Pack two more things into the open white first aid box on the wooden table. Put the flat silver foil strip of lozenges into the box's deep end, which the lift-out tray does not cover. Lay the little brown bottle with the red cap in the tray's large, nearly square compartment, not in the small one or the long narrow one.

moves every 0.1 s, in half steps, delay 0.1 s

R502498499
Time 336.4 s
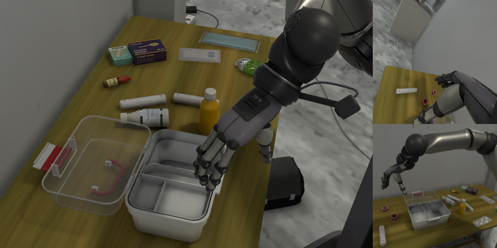C540 R525618365500600500415500448080t513490603i518589604m503590605r489590602e558572453

Rm500499500
Ri498500500m500484499r500491501
Ri496500500m500463488r500464495
Ri496500500m501452468r502446473
Ri497500500m502463463r502455456
Rm502482471r502478459
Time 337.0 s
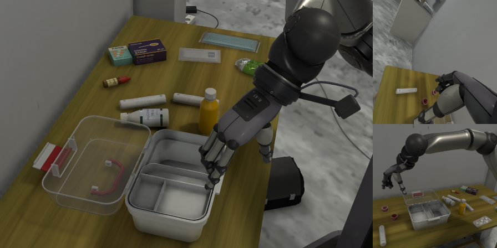C540 R525618365500600500415500448065t513490603i514589604m504546586r490545589e558572453

Rm501495487r501496477
Rm500498494
Rt500501500m500500496r500500497
R507506517500508500500t500509501i500492501
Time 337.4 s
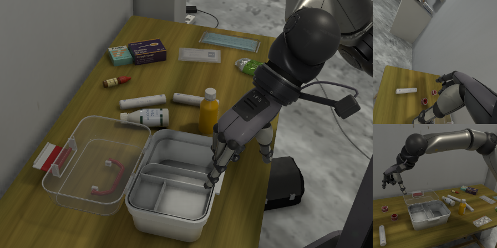C540 R525618365500600500415500448060t513489603i513589604m505536565r492534557e558572453

R512518542500524500500t500512501i500489501
R520532576500544500500t500515501i500487501
R527544607500566500500t500507501i500494501
R532554626500582500500t501522499i501478499m500500498r500500498
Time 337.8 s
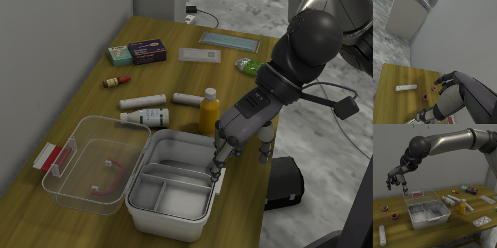C540 R527621372501600500409500459041t513503605i513577605m505537563r491534556e561569458

R535558638500594500500t500504500i500497500m500500499r501500500
R536560639500602500500t501519498i501482498m500500498r500500499e539472533
R533560636502606501500t499493500i499507500m500500501r500500501e524484524
R532558632502608501500e500498523
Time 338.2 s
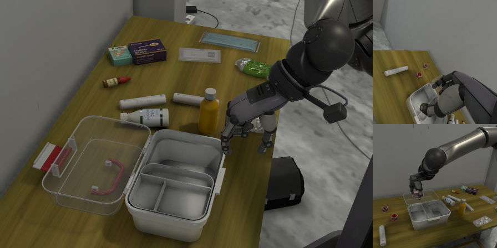C540 R532630392501600499400501506021t513516604i514563605m505537561r492534555e567564464

R530556627502608501500e495502518
R529554623502608499500e496502514
R530552620502608499500
R532552618502606499500
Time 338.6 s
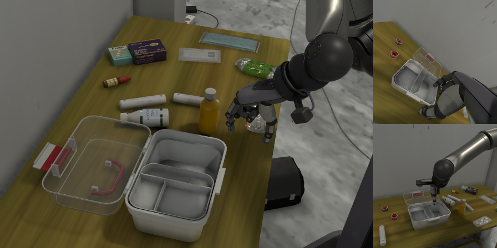C540 R536639412500600499419501559034t512507605i513571606m505537562r492534555e567564467

R531552616502606499500e481512526
R529552614502608499500e473516535
R528552613502608499500
R528552613502608499500
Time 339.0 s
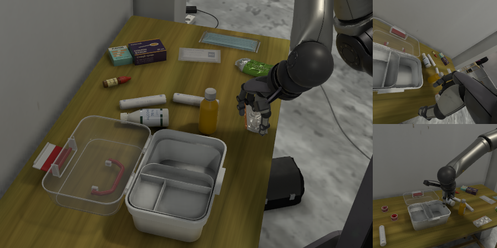C540 R540647430500600499463501593034t512507605i513571606m505537562r492534555e564566472

R530552612502606499500
R530554612502606499500
R530556612501606498500
R531558614501606498500
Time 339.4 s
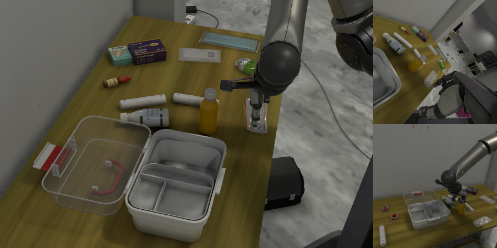C540 R544655447499600499519501598034t512507605i513571606m505537562r492534555e562568481

R531558616501606498500
R532562618502606499500e515522587
R532564620502606499500e526512568
R535570621502606499500e529496535
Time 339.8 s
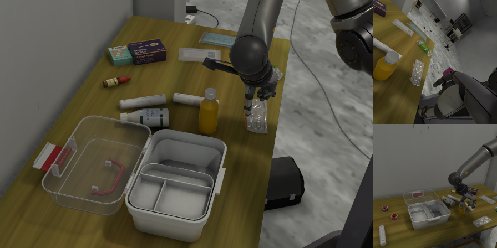C540 R548664465500600499568500573034t512507605i513571606m505537562r492534555e563572494

R534576625500604500500e522494519
R534584624500600500500e501504512
R529592616502594501500e485524527
R523594595502578501500e471542536
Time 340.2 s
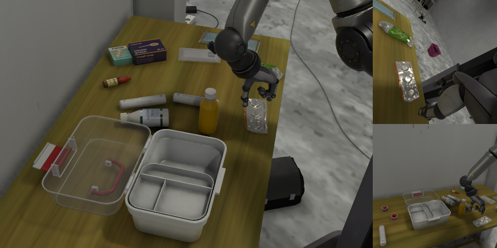C540 R553677484500600499596500526034t512507605i513571606m505537562r492534555e565572497

R517588566504558501500
R511568537502538501500
hold
R504518505
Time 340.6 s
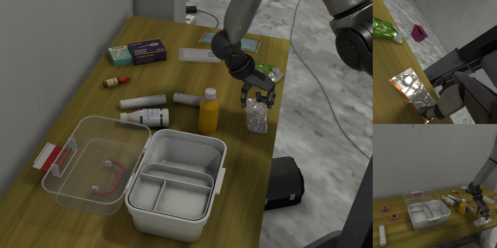C540 R555690494500600500600500495034t512507605i513571606m505537562r492534555e560579502

hold
hold
hold
hold
hold
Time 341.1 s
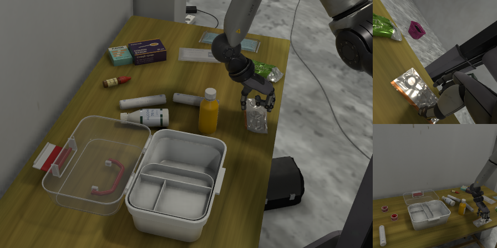C540 R555691495500600500600500493034t512507605i513571606m505537562r492534555e560580503

R501498496
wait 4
R499500498
R500506500
R500510500
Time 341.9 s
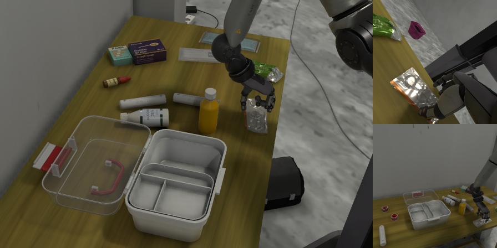C540 R555691495500600500600500493034t512507605i513571606m505537562r492534555e559580503

R500514500
R500514500
R501514498
R502514499
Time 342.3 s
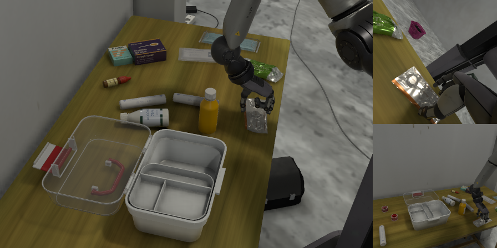C540 R555693495500600500600500493034t512507605i513571606m505537562r492534555e558581503

R502514499
R500514500
R499516498
R499512498
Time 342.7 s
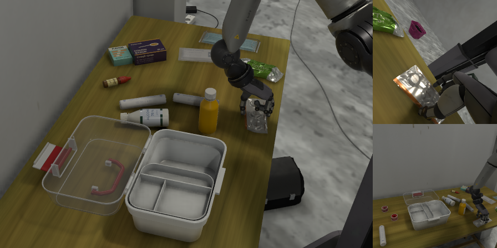C540 R555695495500600500600500493034t512507605i513571606m505537562r492534555e556583503

R499498498
R499498498
hold
hold
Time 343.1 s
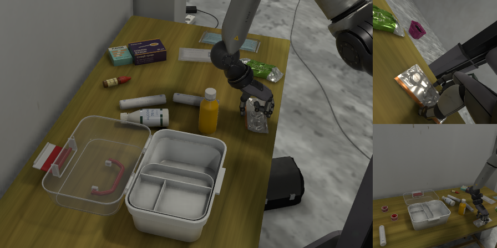C540 R555696495500600500600500493035t512507605i513572605m505537562r492534555e557583504

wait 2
Rt500501500i499499500
Rt501509500i500490500
Rt500511500i500488500
R499500498500500500500t500510500i500488500
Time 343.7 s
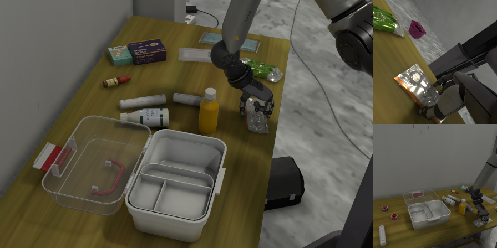C540 R555695495500600500600500493030t513510605i512568606m505537562r492534555e557583503

Rt500510500i500487500
R499500498t500510500i500494500
Rt500504500i500493500
Rt500506499
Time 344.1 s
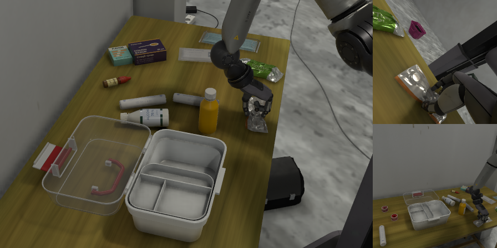C540 R555695495500600500600500493014t513520605i512559606m505537562r492534555e557583504

Ri501492499
R499500498t501509498i502488497m500500498r500500498
Rt501513496i502485495m500500497
Rt501512497r500500497
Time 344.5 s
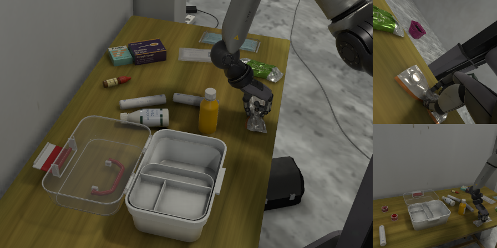C540 R555695495500600500600500493007t513524604i513552605m505537561r492534555e557583504

Rm500500497
Ri501495499m500500497r500500498
Rr500500498
Rt500504499m500500497r500500498
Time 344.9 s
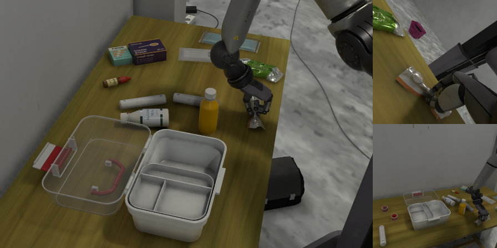C540 R555695495500600500600500493000t513530603i514546603m505537558r492534552e557583503

Rt500503499i500497499r500500498
Rt500501500i500499500m500500498r500500498
Rt500500501i500500501r500501498
Rt500499501i500501501m500500501r500501500
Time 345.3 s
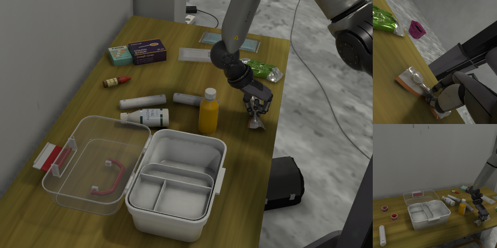C540 R555695495500600500600500493000t513529603i514546604m505537555r492534549e557583503

Rt500501500r500501501
Ri500499500m500500503r500500502
Rr500499502
Rt500501500i500499500m500500503r500499502
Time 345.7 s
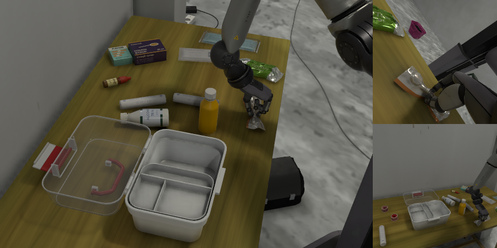C540 R555695495500600500600500493002t513528604i514548605m505537557r492535550e557583503

Rr500500502
Rr500500502
Rm500500501
hold
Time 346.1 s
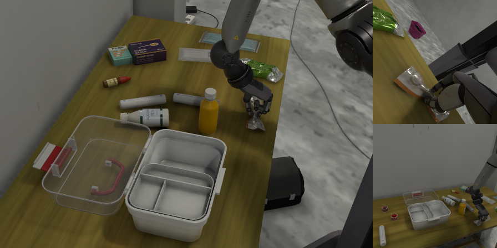C540 R555695495500600500600500493003t513527605i514548605m505537559r492534553e557583503

R502498499m500500501r500500501
R502482499500498500500
R501458498500496500500
R496424493500486500500m500500501
R492394488500474500500e558428463
